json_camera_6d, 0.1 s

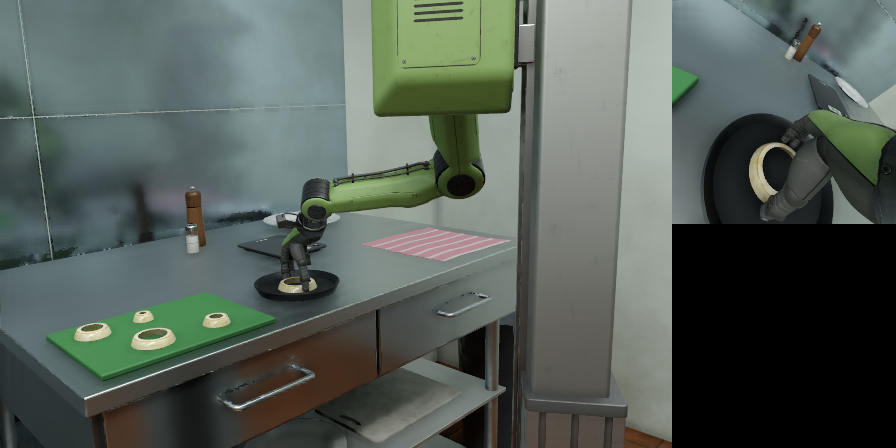R -87 125 1356, 4 98 20, -42 -16 89, 86, tips 15 -4 124, 24 97 125, 7 98 125, -10 40 65. Base. Camera 411, -3 -98 -20
{"arm": {"position": [-0.087, 0.125, 1.356], "rotation": [-0.906, 0.115, -0.407, -0.422, -0.164, 0.892], "gripper": 0.086, "thumb": [0.015, -0.004, 0.124], "index": [0.024, 0.097, 0.125], "middle": [0.007, 0.098, 0.125], "ring": [-0.010, 0.040, 0.065]}, "base": [0.000, 0.000, 0.000]}

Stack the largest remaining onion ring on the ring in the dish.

{"arm": {"position": [-0.087, 0.122, 1.355], "rotation": [-0.911, 0.113, -0.396, -0.410, -0.165, 0.897], "gripper": 0.086, "thumb": [0.015, -0.004, 0.124], "index": [0.024, 0.097, 0.125], "middle": [0.006, 0.098, 0.125], "ring": [-0.010, 0.040, 0.065]}, "base": [0.000, 0.000, 0.000]}
